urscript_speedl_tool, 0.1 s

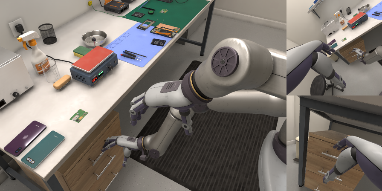R -144 970 579, -53 83 -17, -78 -41 47, 106, tips 17 -11 136, 28 112 138, 6 117 138, -17 113 134. L 47 429 351, 0 100 0, 90 0 -44, 106, tips 17 12 136, 28 -115 137, 6 -116 138, -18 -116 134. Camera 1537, 0 70 72, 100 0 0

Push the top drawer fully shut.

speedl(in_tool([0.054, -0.096, -0.100, 0.00, 0.00, 0.00]), a=5) # right
rq_move(0) # right
set_thumb([0.000, 0.000, 0.000]) # right
set_index([0.000, 0.000, 0.000]) # right
set_middle([0.000, 0.000, 0.000]) # right
set_ring([0.000, 0.000, 0.000]) # right
speedl(in_tool([0.000, 0.000, 0.000, 0.00, 0.00, 0.00]), a=5) # left
rq_move(0) # left
set_thumb([0.000, 0.000, 0.000]) # left
set_index([0.000, 0.000, 0.000]) # left
set_middle([0.000, 0.000, 0.000]) # left
set_ring([0.000, 0.000, 0.000]) # left
